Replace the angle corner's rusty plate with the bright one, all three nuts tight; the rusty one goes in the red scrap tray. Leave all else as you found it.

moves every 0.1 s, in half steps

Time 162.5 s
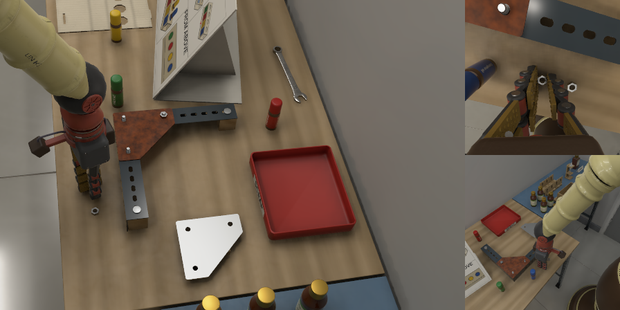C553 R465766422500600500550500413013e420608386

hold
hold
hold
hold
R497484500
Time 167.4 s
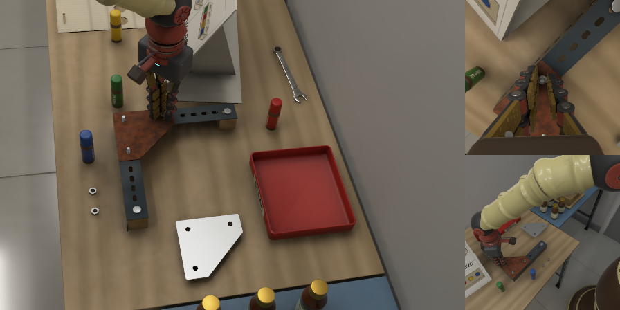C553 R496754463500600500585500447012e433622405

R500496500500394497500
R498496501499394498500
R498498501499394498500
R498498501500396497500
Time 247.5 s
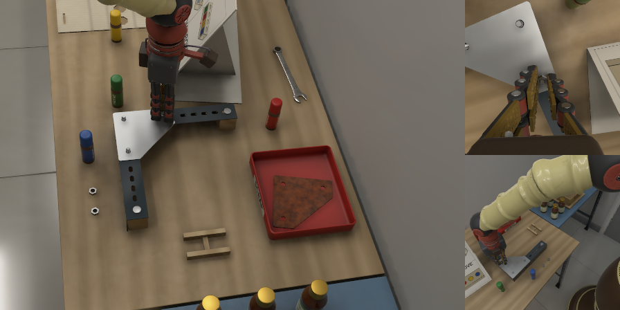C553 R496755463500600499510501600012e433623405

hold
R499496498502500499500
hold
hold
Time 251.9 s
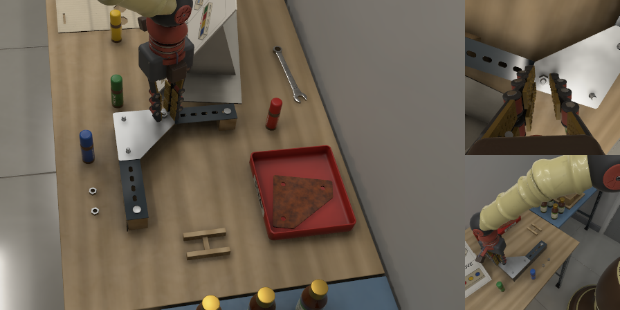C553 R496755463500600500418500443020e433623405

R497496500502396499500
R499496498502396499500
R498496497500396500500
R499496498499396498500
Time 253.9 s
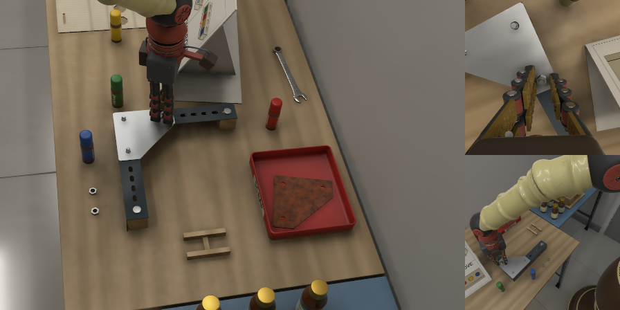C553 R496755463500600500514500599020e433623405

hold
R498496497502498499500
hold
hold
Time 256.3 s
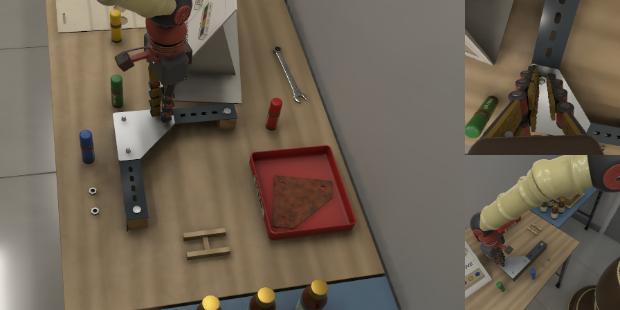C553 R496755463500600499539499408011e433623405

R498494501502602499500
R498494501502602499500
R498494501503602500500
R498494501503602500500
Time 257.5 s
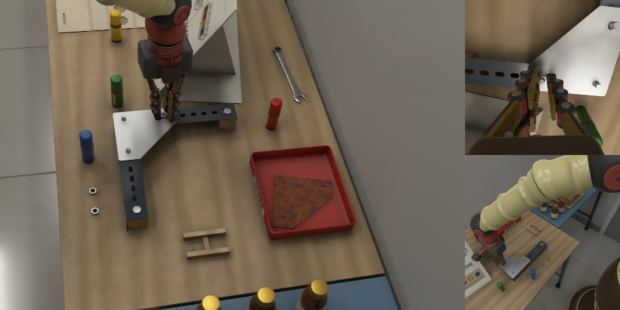C553 R495755463500600500406499466012e433623406

hold
R500494497502500499510
hold
hold
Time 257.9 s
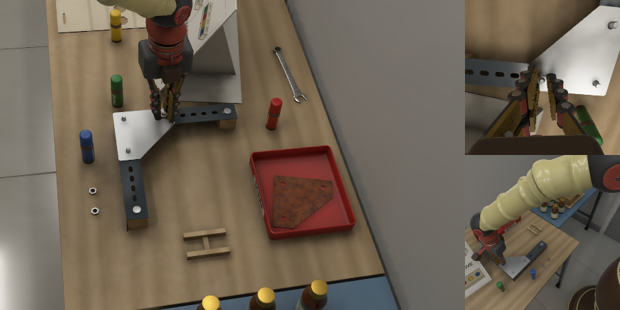C553 R495755463499600500406499466012e433623405

hold
hold
hold
R496494498
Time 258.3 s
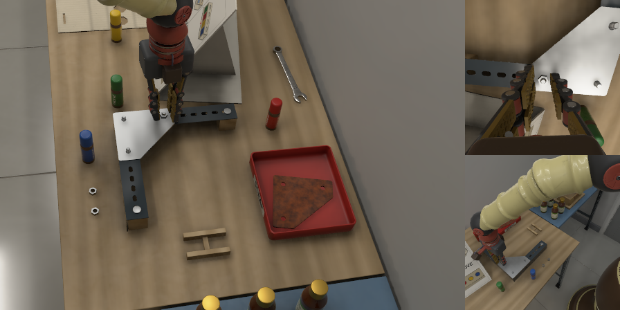C553 R496755463500600500406500466022e433623405

R497482500
R496472498500496500500
R488468484500472500500
R476474468500446500500
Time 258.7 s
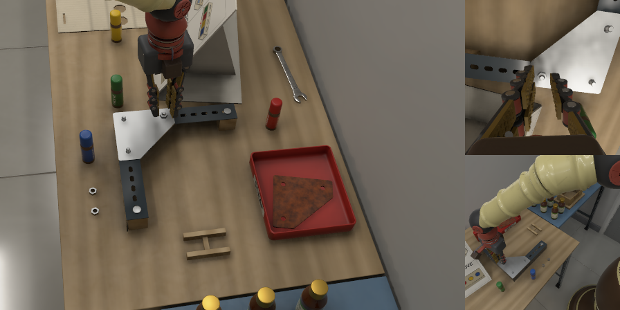C553 R495751462500600500409500458022e431619404

R460484448500436500500
R446492430500436500500
R440494422500436500500
R442496421499436498500
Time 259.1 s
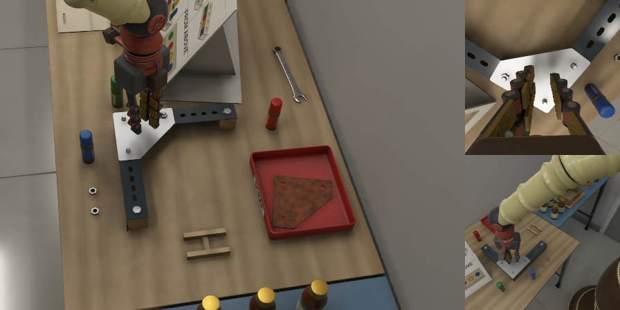C553 R485749449500600501440501420022e424610395

R443498423497436500500
R441498424498436501500
R440496422498438501500
R441500424498438501500
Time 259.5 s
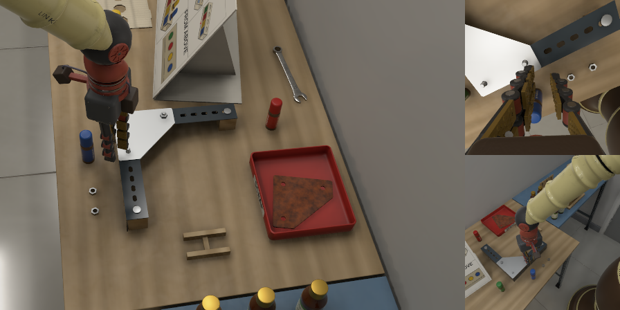C553 R472749432500600501484501401022e416602385

R454524440498436501500
R467548457497436500500
R483552478497434500500
R494540492498438501500
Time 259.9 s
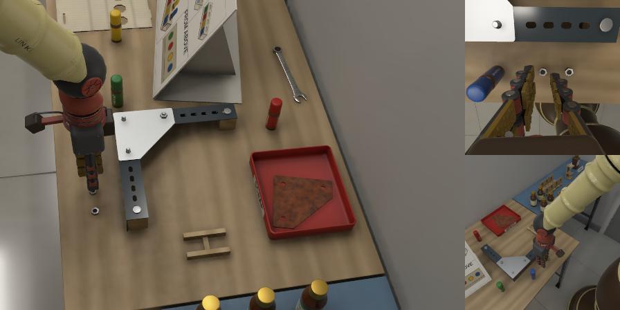C553 R465757422500600500533500406022e416603383

R496520498500462500500
R496502498502486499500
R496494498
hold
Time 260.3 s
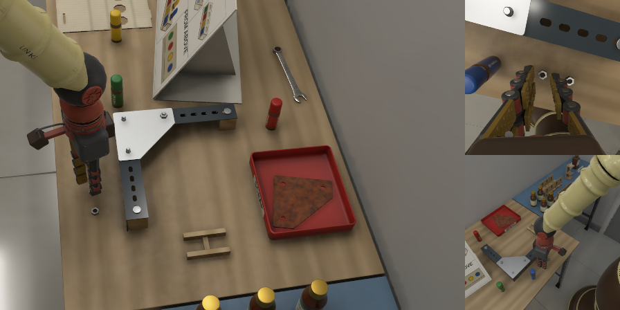C553 R465760422500600501549501413022e417605384

R499500498
R500512500
R499522498
R499522498
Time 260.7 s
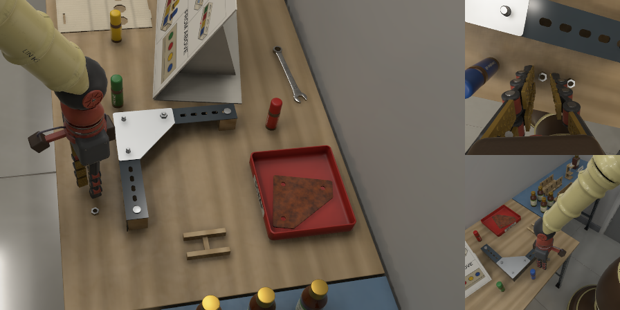C553 R465763422499600500549500413022e419607386

R499514498
Re515504516
R496498498
hold
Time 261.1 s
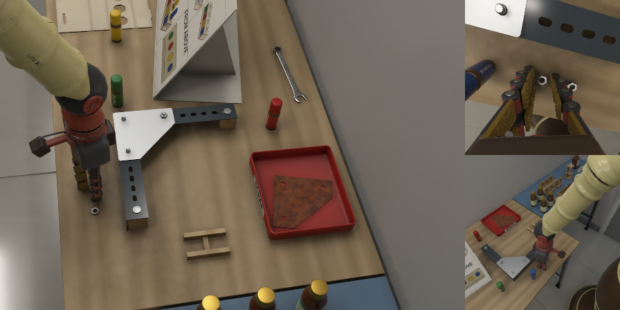C553 R465766422500600500549500413022e420607387

R497498500499500498478
hold
R499498498500500500500
hold
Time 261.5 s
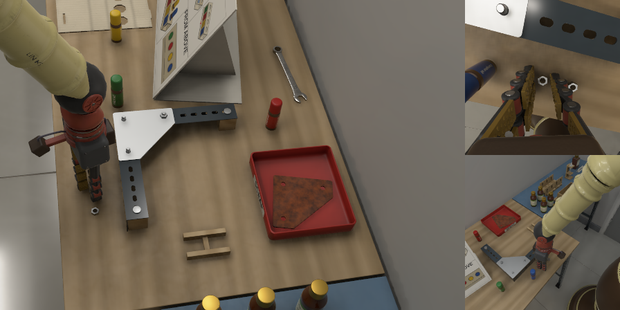C553 R465766422500600500549500413022e420608387

hold
hold
hold
hold
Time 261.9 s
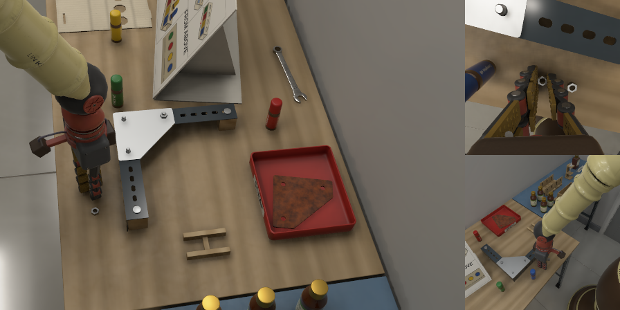C553 R465766422500600500549500413012e421608387

hold
hold
hold
hold
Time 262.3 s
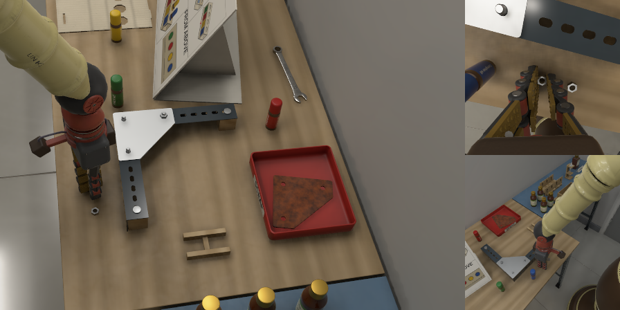C553 R465766422500600500549500413011e420608387

R497486500
R496474498500492500500
R498458497500456500500
R498446497500420500500
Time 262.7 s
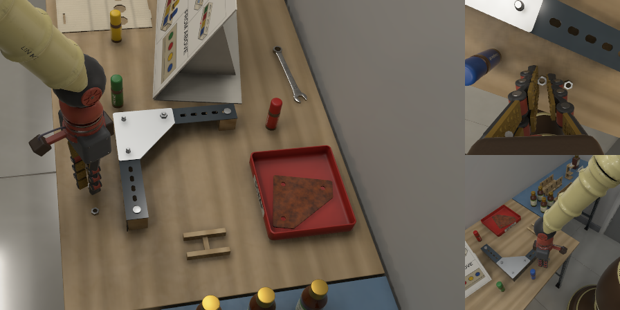C553 R465761422500600500561500421011e418605385

R500428500500404500500
R500420503498400501500
R503426518497396500500
R508440537499394498500
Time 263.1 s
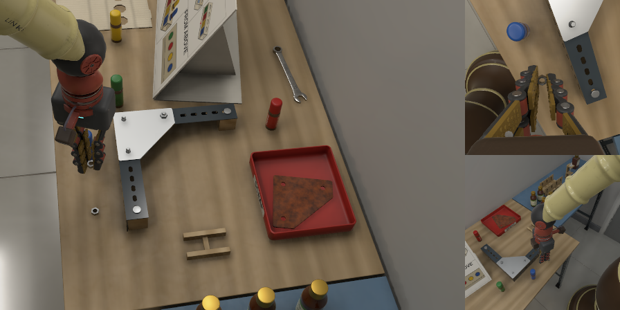C553 R466744424500600500600500494011e411597380

R515464559500390500500
R522486574500388500500
R524498580500390500500
R523498579500390500500
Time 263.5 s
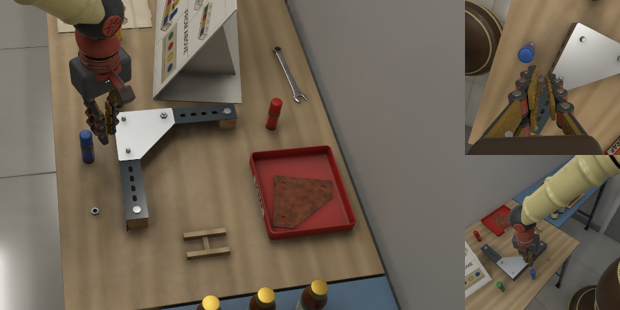C553 R470742439499600499578501563011e413600387

R521496577502390499500
R520498575504392499500
R517514568503392500500
R514532555502394499500
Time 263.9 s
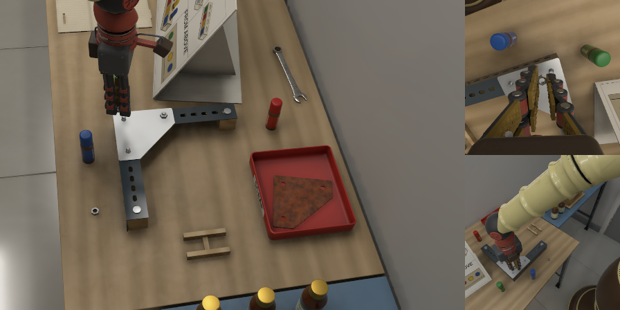C553 R475744457499600499496501600011e418607397

R508542530502396499500
R500538507503406498500
R496520495503442498500
R496502495502480499500
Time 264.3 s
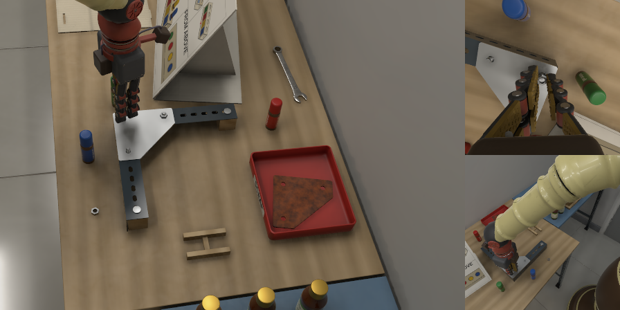C553 R476751459500600500444500583011e421612402

hold
R499498498
hold
hold
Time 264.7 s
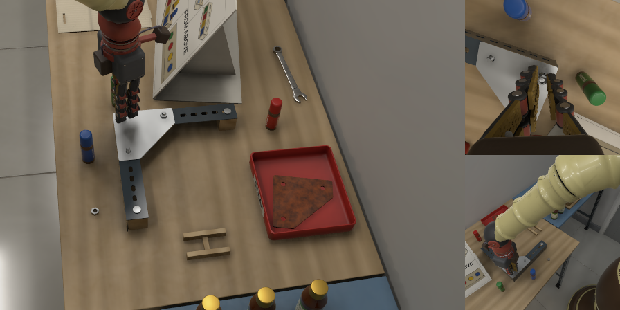C553 R476751459500600500444500583011e421612402

hold
R496498498
R496502498
R498504497
R499504498
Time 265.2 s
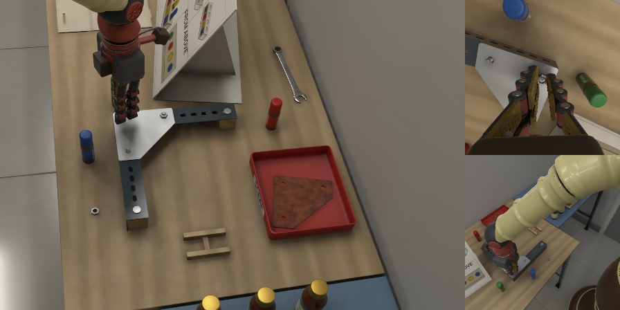C553 R476752459500600500444500583011e422612402

R499502498
R497504500
R496504498
hold
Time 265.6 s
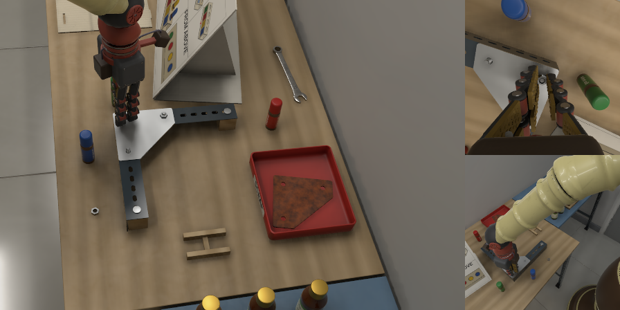C553 R476754459500600500444500583011e422613402

hold
R499498498500542500500
R499498498500586500500
R499498498502602499500
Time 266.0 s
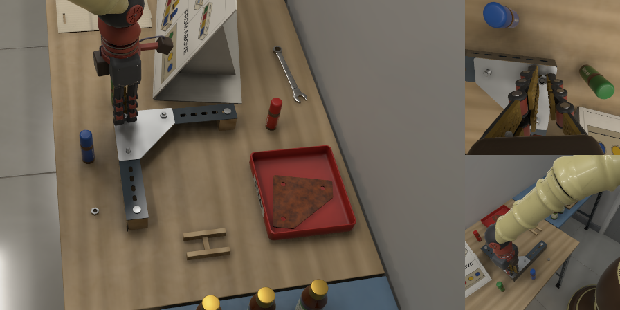C553 R476754459500600500464500593011e422613402

R497498500502602499500
R497498500501602502500
R497498500501602502500
R497498500500604500500
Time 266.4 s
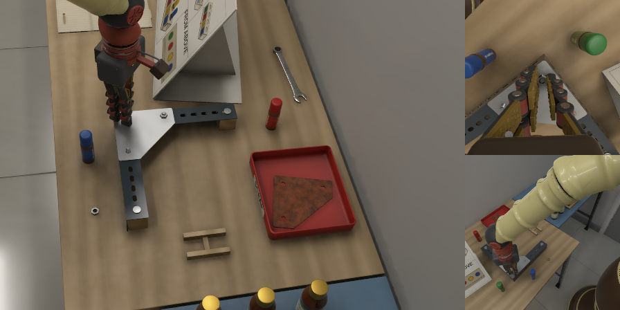C553 R476754459500600500539500592011e422613402

R497498500500604500500
R497498500503602500500
R497498500503602500500
R497498500501602502500
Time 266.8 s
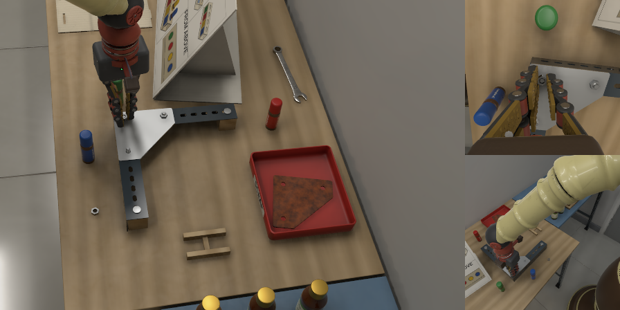C553 R476754459500600500596500528011e422613402

R497498500501602502500
R497498500500604500500
R497498500500604500500
R497498500503602500500
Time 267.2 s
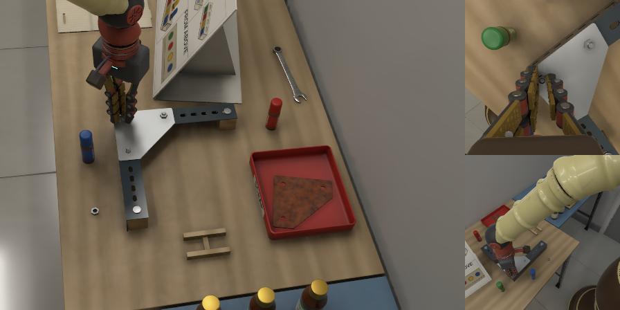C553 R476754459500600499592500461011e422613402

R497498500503602500500
R497498500501602502500
R498498501501602502500
R498498501503604500500
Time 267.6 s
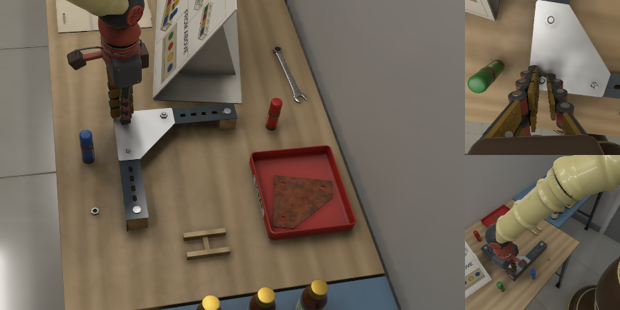C553 R476754459500600500538500408011e422613402

R498498501502604499500
R498498501500602500500
R498498501503602500500
R498498501503602500500
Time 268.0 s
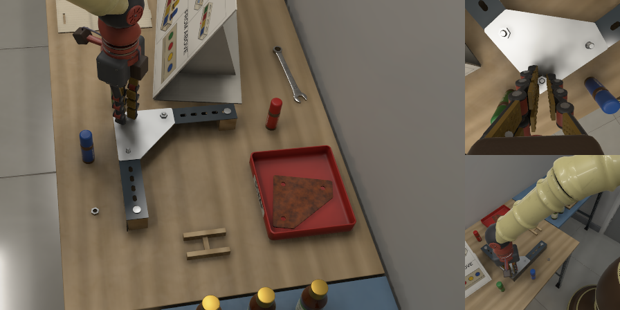C553 R476754459500600500453500412011e422613402

R498498501502602499500
R498498501502602499500
R498498501503604500500
R500498500503604500500
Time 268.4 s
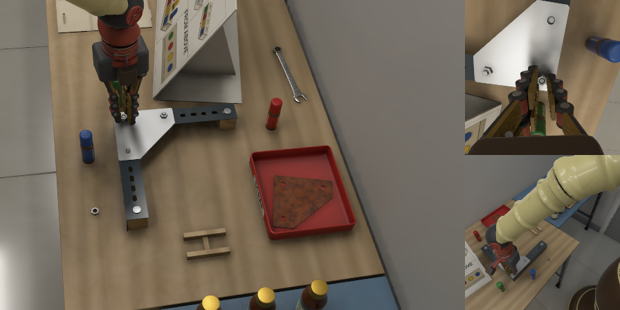C553 R476754459500600500404500471011e422613402

R500498500500602500500
R500498500500602500500
R500498500502596499510
R499498498502560499509
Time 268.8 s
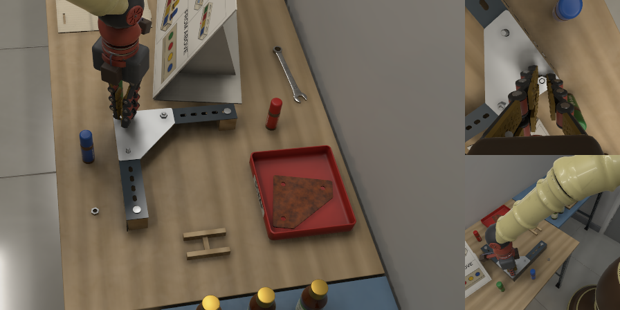C553 R476754459500600500410500545011e422613402

hold
hold
R499498498500500500500
hold
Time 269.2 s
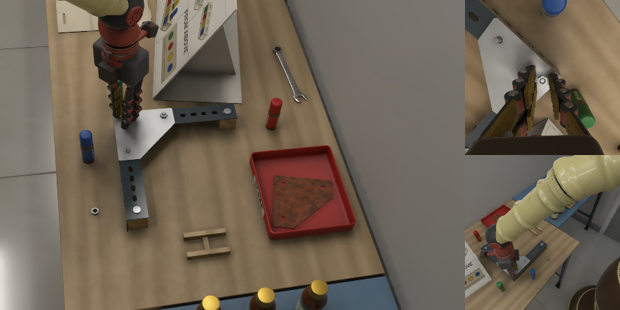C553 R476754459500600500415500553020e422614402

R497494500502492499500
R496494498502454499500
R498496497500416500500
R499496498500398500500
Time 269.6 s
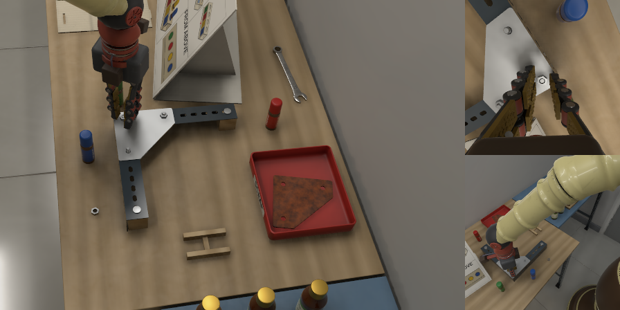C553 R476754459500600500402500522020e422613402

R499496498499396498500
R499496498499396498500
R496496498500396500500
R497496500500394500500
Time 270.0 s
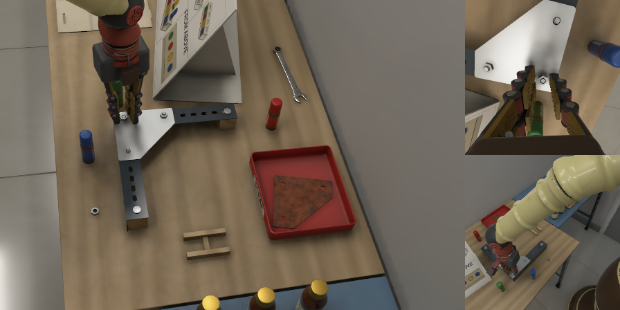C553 R476754459500600500416500446020e422613402

R499496498500394500500
R499496498500396500500
R499496498502396499500
R496498498502396499500
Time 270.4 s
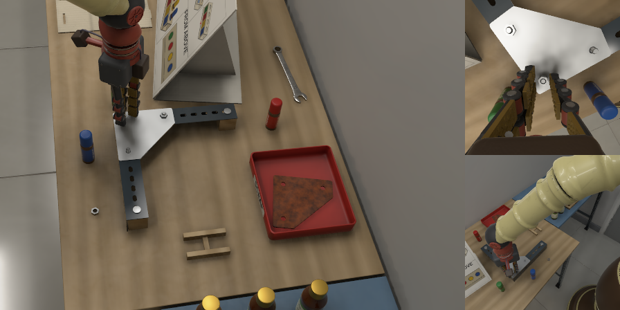C553 R476754459500600500480500402020e422613402

R496496498499396498500
R499496498499394498500
R499496498500394500500
R498496497500396500500
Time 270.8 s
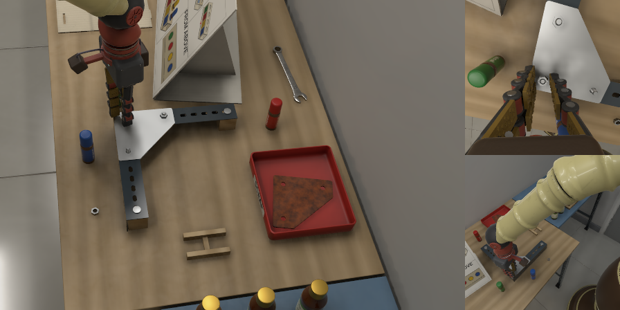C553 R476754459500600500556500417020e422613402

R499496498499396498500
R497496500499394498500
R497496500500394500500
R499496498502396499500
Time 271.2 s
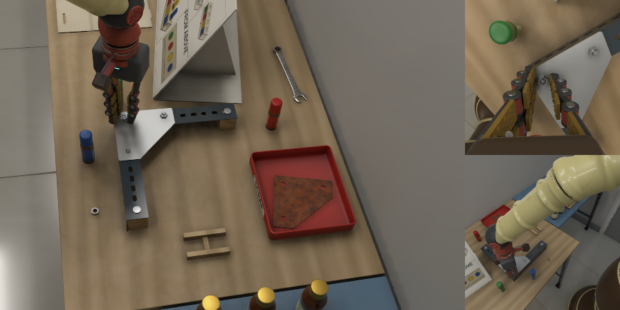C553 R476754459500600500599500483020e422613402

R499496498502396499500
R496496498499396498500
R497496500499396498500
R497498500500396500500
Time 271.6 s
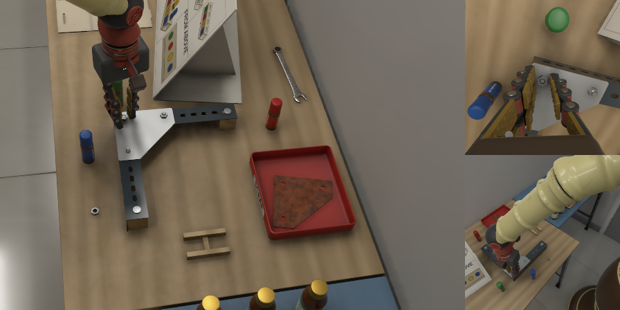C553 R476754459500600500581500558020e422613402

R499496498500394500500
R499496498502394499500
R499496498502402499480
R498496497499434498500
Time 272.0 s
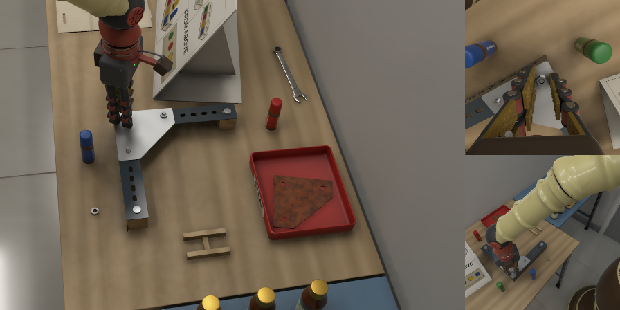C553 R476754459500600500517500599020e422613402

R496496498499470498500
R497496500500490500500
hold
hold
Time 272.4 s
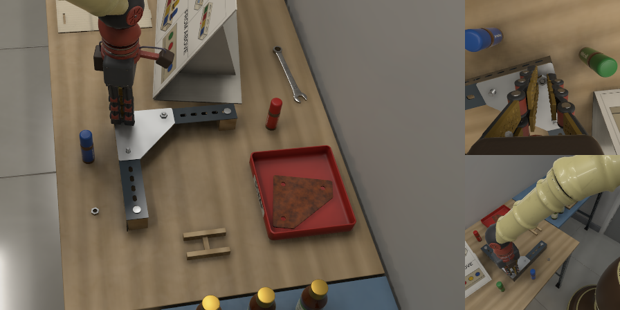C553 R476754459500600500502500600013e422614402

hold
hold
hold
R499496498500544500500
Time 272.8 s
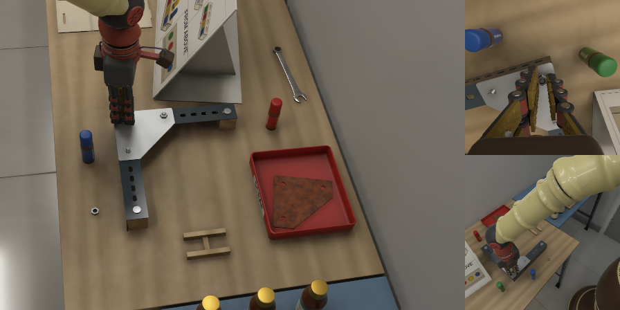C553 R476754459500600500503500600011e422614402

R499496498500590500500
R499496498500606500500
R497496500500606500500
R497496500500606500500
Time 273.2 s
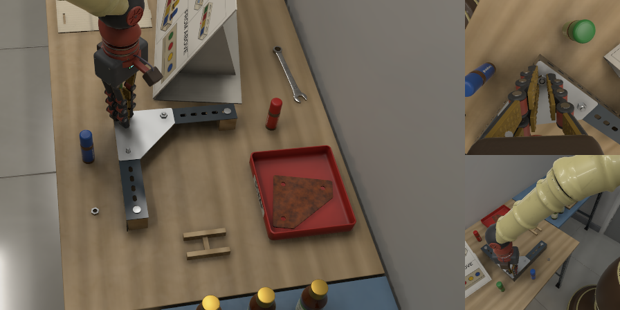C553 R476754459500600500569500572011e422614402

R497496500500606500500
R497496500501604502500
R497496500503604500500
R497496500502606499500
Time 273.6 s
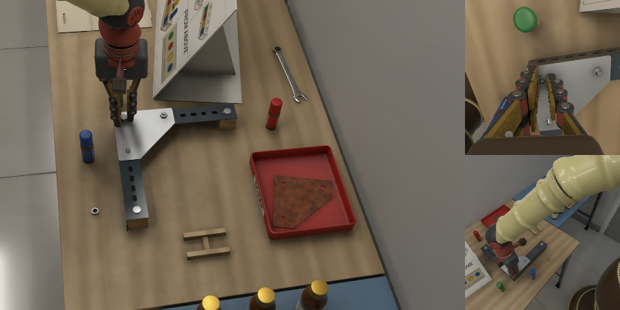C553 R476754459500600500600500501011e422614402

R497496500500606500500
R497496500501606502500
R497496500501606502500
R497496500501606502500
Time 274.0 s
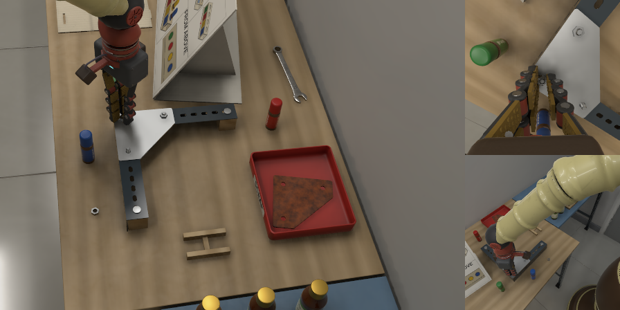C553 R476754459500600500577500436011e422614402

R497496500503606500500
R497496500503606500500
R498496501501606502500
R498496501500606500500
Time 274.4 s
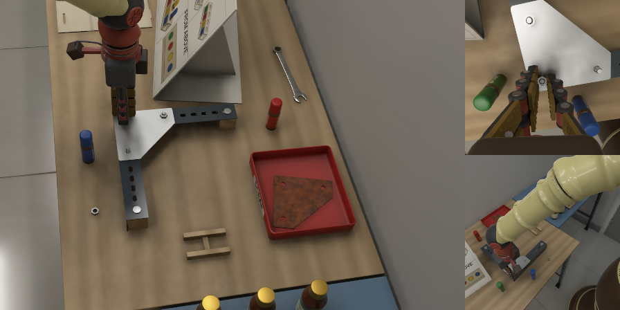C553 R476754459500600500507500400011e422614402

R498496501502606499500
R498496501502606499500
R498496501503606500500
R500496500503606500500
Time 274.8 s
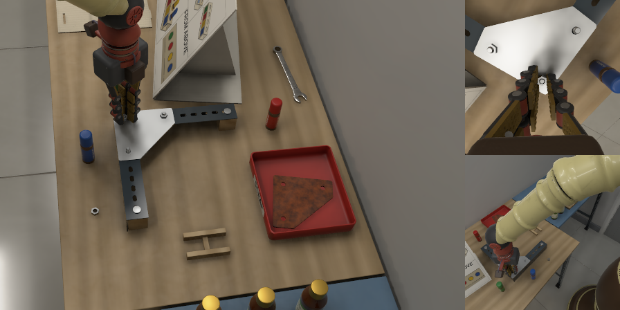C553 R476754459500600500425499433011e422614402

R500496500502606499500
R500496500502606499500
R500496500502606499500
R500496500500606500500
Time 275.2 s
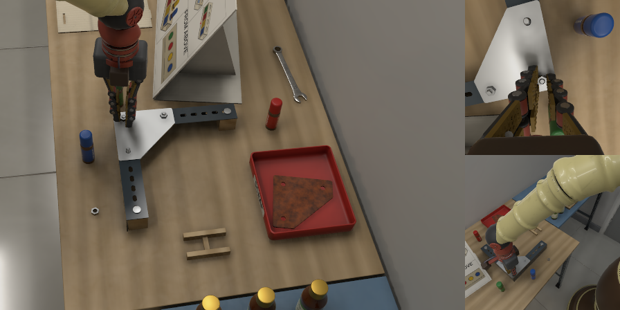C553 R476755459500600500400500498011e422614402

R500496500500598500510
R499496498502562499509
hold
hold
